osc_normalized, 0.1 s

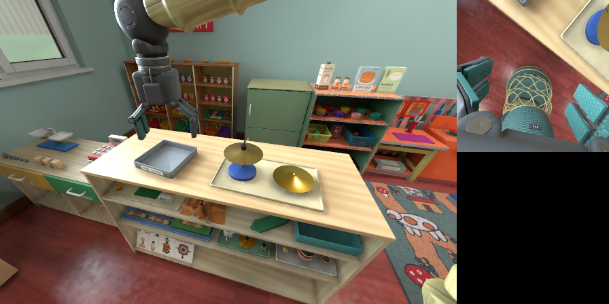R 526 111 296, 0 0 -100, 0 -100 0, 112. Base. Camera 138 -7 501, 82 -6 -57, -8 -100 0

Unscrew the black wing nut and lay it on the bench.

[0.000, 0.001, 0.000, 0.000, 0.000, 0.000, -1.00, 0.000, 0.000, 0.000]
